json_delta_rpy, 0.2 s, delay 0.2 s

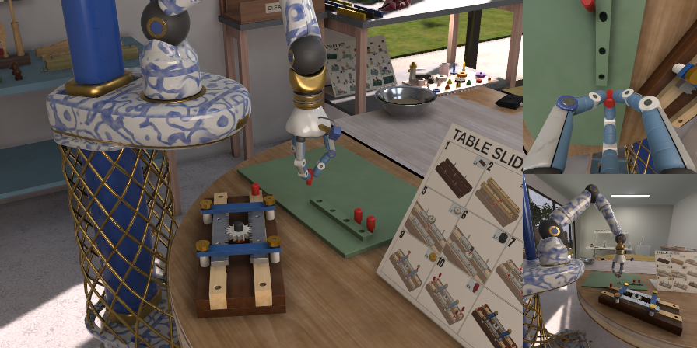R 449 -81 853, 0 0 -100, -87 -49 0, 11, tips 0 -14 146, 11 6 146, -12 7 146. Base. Camera 937 -1207 1426, -43 80 -42, 89 45 -4

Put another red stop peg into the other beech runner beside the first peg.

{"arm": {"position": {"x": -40.4, "y": -22.3, "z": 8.6}, "grip": 0.00}}
